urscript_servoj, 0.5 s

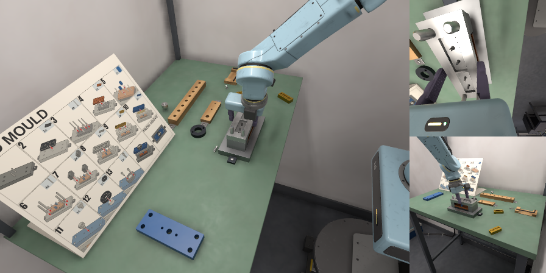R joints 0 33 12 104 -37 56 -80, 558 38 73, 0 -17 -98, -100 -1 0, 61. Torso joints 515. Camera 440 576 570, 33 -62 -71, -91 -41 -6
servoj([0.0021, 0.5726, 0.2024, 1.8083, -0.6438, 0.9759, -1.4048])
rq_move(39)
set_torso([0.515])

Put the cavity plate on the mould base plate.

servoj([0.0200, 0.5358, 0.2122, 1.7856, -0.6443, 1.0365, -1.4655])
rq_move(145)
